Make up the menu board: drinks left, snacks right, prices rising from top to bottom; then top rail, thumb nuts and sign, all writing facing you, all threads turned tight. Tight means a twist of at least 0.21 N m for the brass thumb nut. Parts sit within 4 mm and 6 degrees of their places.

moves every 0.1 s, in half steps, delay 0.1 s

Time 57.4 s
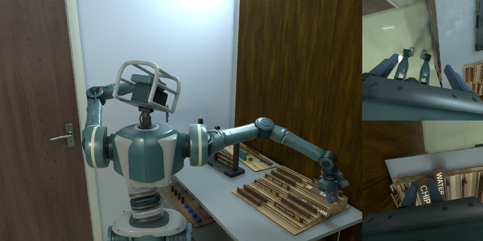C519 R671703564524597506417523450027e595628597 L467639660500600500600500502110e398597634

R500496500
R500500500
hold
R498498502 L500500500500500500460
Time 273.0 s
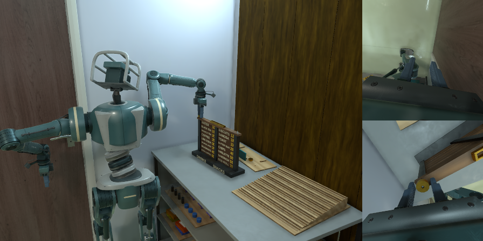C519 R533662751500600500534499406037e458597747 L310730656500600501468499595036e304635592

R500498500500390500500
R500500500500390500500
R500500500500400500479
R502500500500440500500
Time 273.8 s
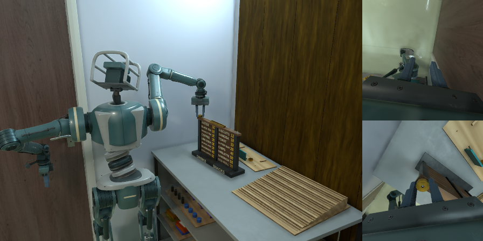C519 R533662751500600500597500474028e461587740 L310730656500600501468499595036e304635592

R502500500500604498500e489536525
R502500500500606500500
R502500500500606500500
R500500500500604500500
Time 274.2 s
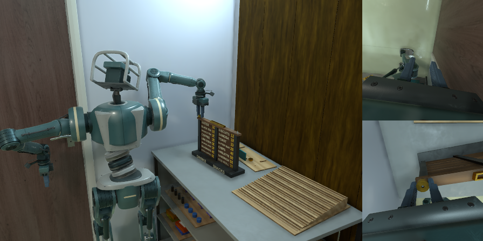C519 R533662751500600500551500414027e459594745 L310730656500600501468499595036e304635592

R500500500500604500500
R500500500500602500500
R500500500500596500500
R500500502500560500500
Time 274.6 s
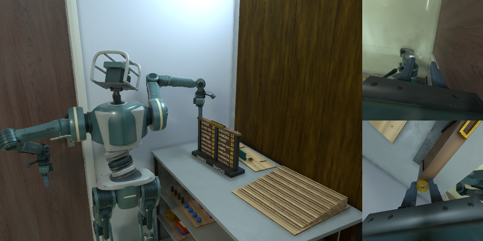C519 R533662751500600500474500403027e458603750 L310730656500600501468499595036e304635592

R500500502500520500500
hold
hold
R500500502500514500500
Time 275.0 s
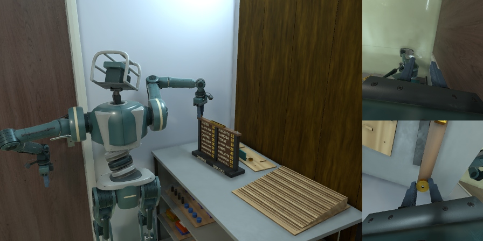C519 R533662751500600500449500414027e457606751 L310730656500600501468499595036e304635592

R500500502500528500500
R500500502500534500500
R500500502500534500500
R500500502500534500500
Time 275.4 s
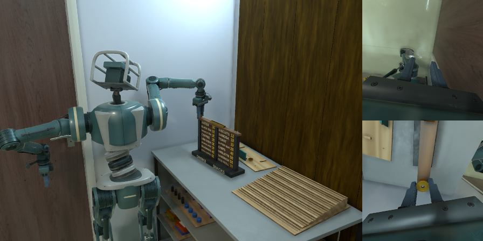C519 R533662751500600500435500424027e457607752 L310730656500600501468499595036e304635592

R500500502500534500500e502502502
R500500502500534500500
R501500504500534500500
R501500504500534500500
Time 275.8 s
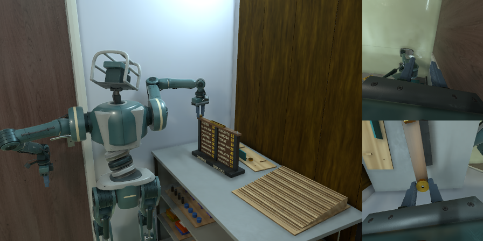C519 R533662751500600499417500444027e457609752 L310730656500600501468499595036e304635592

R501500504500532500500
R501500504500534500500
R501500504500534500500
R501500504500534500500
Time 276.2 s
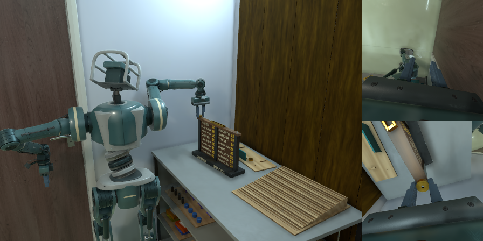C519 R533662750500600499405500468027e457611753 L310730656500600501468499595036e304635592

R501500504502534500500
R503500504502534500500
R503500504500534500500
R503500504500534500500
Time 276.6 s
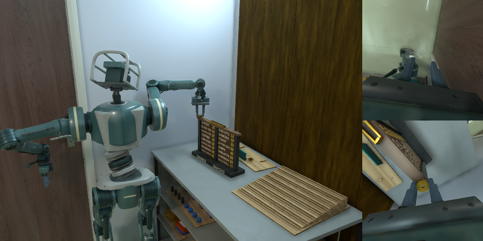C519 R533662750500600499400500494027e458613754 L310730656500600501468499595036e304635592

R503500504502532500500
R500500500500490500500
hold
hold
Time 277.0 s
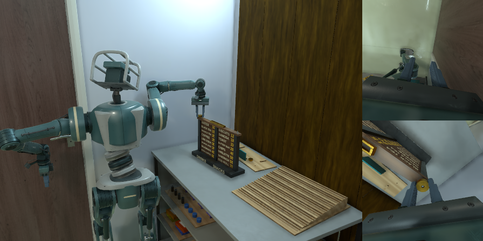C519 R533662750500600499400500504027e458614754 L310730656500600501468499595036e304635592

hold
hold
R500500502500510500500
R500500502500520500500
R502500502500516500500
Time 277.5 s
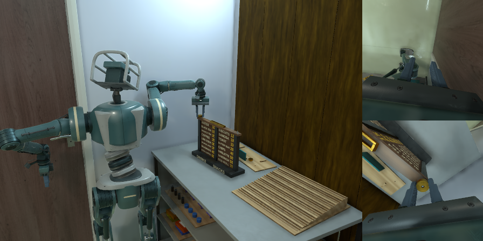C519 R533662750500600499400500506027e458614754 L310730656500600501468499595036e304635592

hold
hold
R502500500500512500500
R500500502500520500500
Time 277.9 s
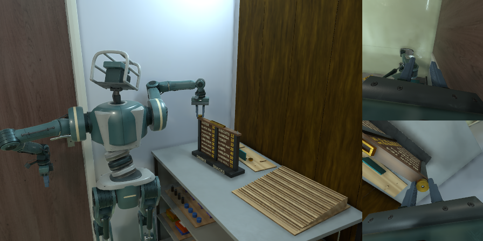C519 R533662750500600499401500512027e458615754 L310730656500600501468499595036e304635592

R502500502500516500500
hold
hold
hold
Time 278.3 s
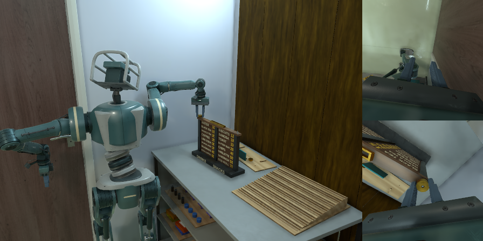C519 R533662750500600499402500521027e458616755 L310730656500600501468499595036e304635592

Re498466490
R502500500e496434478
Re498426472
Re504428469
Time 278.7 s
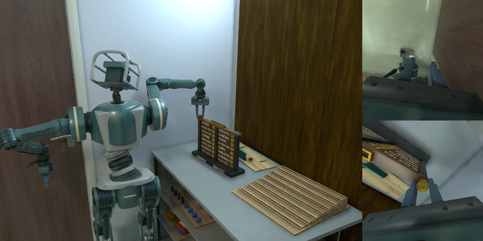C519 R533662750500600499402500522027e457609752 L310730656500600501468499595036e304635593

Re507430466
R500500500e513432463
Re516434460
Re520440459
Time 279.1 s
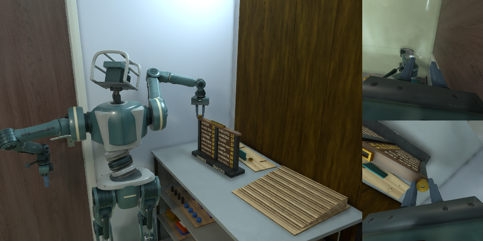C519 R533662751500600499402500522027e459593745 L310730656500600501468499595036e304635593

Re521452465
hold
hold
R500500500500502500515
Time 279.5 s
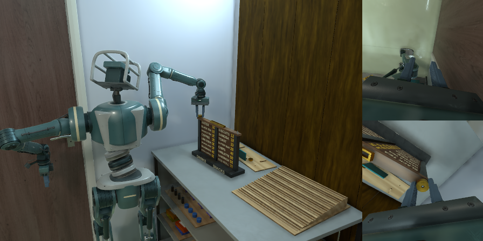C519 R533662751500600499402501522027e462584738 L310730656500600501468499595036e304635593

hold
hold
hold
hold
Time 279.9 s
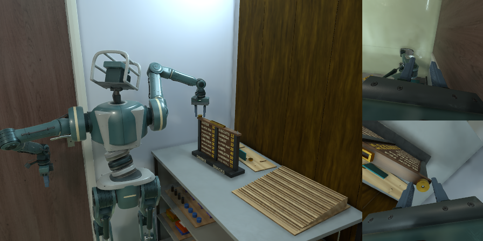C519 R533662751500600499403501522042e462584738 L310730656500600501468499595036e304635593

hold
R500498500
R500476500
R502450500500498500500e498482482
R519440494498488500500
R540444486494476501500
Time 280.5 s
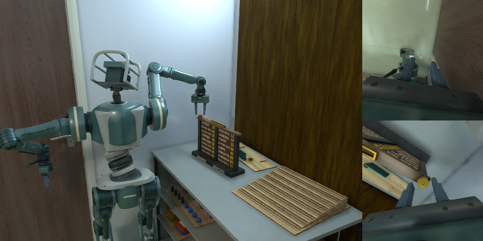C519 R533656751500600499402501522042e462582736 L310730656500600501468499595036e304635593

R577468476490458502500
R612492467488438500500e606490488
R631508461485426497500e617498484
R631518461487422495500e608506480
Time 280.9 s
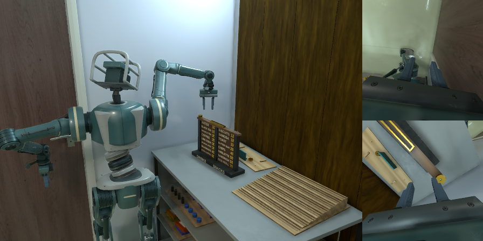C519 R549649745501600492400500490042e477579734 L310730656500600501468499595036e304635593

R624534456491418494500e603510473
R617556451493416493500e597510466
R602576450497418495500
R586590452499422496500
